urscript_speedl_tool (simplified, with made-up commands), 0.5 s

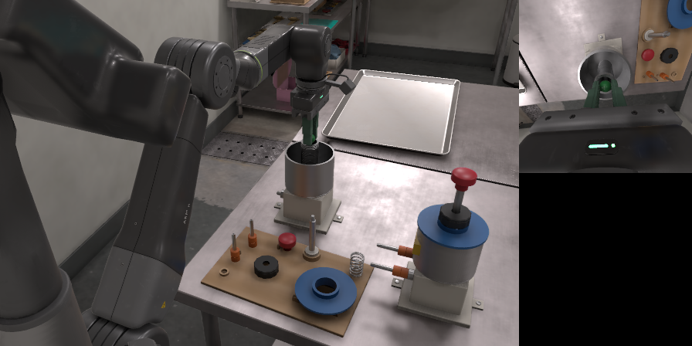R 99 563 1004, 0 100 0, -46 0 -89, 20. Base. Camera 791, -2 55 84, 100 4 0

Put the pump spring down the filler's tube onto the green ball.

speedl(in_tool([-0.002, -0.001, 0.001, 0.00, 0.00, 0.00]), a=5)
rq_move(171)
set_base([0.000, 0.000, 0.000])
